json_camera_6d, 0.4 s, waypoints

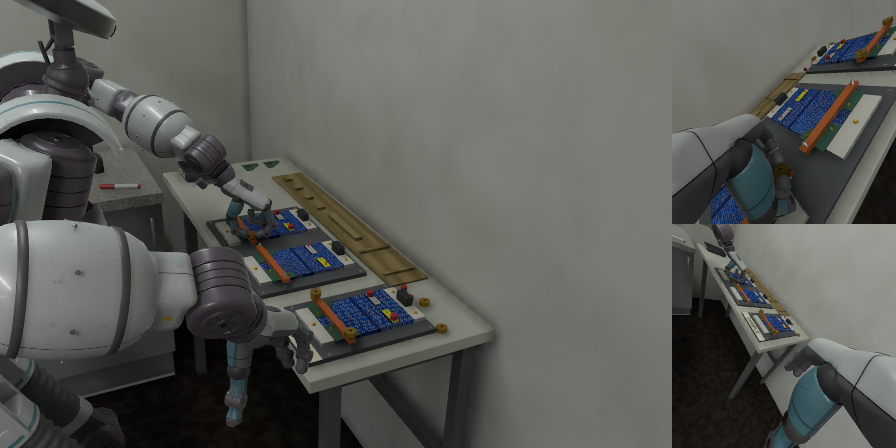R -102 233 982, -2 90 43, 51 -36 78, 119, tips 21 -14 152, 30 130 154, 6 130 155. L -222 35 1812, -3 90 43, -100 -1 -5, 7, tips 25 -39 133, 27 -77 135, 9 -55 79. Base. Camera 824, 2 -91 -42
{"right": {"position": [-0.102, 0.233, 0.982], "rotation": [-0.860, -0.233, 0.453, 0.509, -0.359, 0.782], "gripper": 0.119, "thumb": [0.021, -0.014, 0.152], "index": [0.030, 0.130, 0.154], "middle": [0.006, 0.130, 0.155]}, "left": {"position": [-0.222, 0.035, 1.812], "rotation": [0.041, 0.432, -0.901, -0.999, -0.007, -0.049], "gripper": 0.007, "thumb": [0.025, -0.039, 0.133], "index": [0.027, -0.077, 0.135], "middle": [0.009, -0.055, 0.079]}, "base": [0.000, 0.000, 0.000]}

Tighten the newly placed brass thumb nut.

{"right": {"position": [-0.102, 0.234, 0.982], "rotation": [-0.855, -0.238, 0.460, 0.517, -0.357, 0.778], "gripper": 0.119, "thumb": [0.021, -0.014, 0.152], "index": [0.030, 0.130, 0.154], "middle": [0.006, 0.130, 0.155]}, "left": {"position": [-0.221, 0.035, 1.811], "rotation": [-0.409, 0.379, -0.830, -0.912, -0.201, 0.357], "gripper": 0.000, "thumb": [0.026, -0.056, 0.125], "index": [0.029, -0.060, 0.126], "middle": [0.009, -0.055, 0.079]}, "base": [0.000, 0.000, 0.000]}
